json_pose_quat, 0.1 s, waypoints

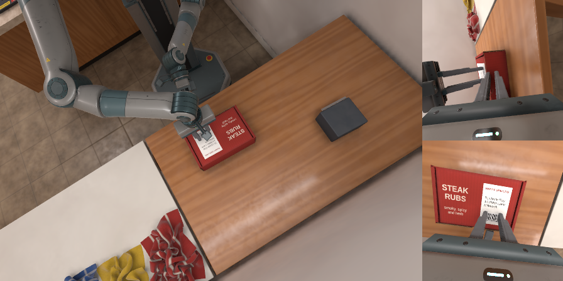R 655 -49 85, 2 0 -100, 6 -100 0, 32. L 588 -51 66, 91 -12 -40, -40 -2 -91, 13. Base. Camera 957 -9 922, -30 -3 -95, 41 90 -16
{"right": {"position": [0.655, -0.049, 0.085], "rotation": [0.000, -0.999, -0.030, -0.010], "gripper": 0.032}, "left": {"position": [0.588, -0.051, 0.066], "rotation": [0.347, -0.576, 0.606, -0.425], "gripper": 0.013}, "base": [0.000, 0.000, 0.000]}

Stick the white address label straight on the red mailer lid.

{"right": {"position": [0.639, -0.050, 0.082], "rotation": [-0.002, -1.000, -0.031, 0.004]}, "left": {"position": [0.589, -0.051, 0.065], "rotation": [0.349, -0.574, 0.603, -0.430]}}
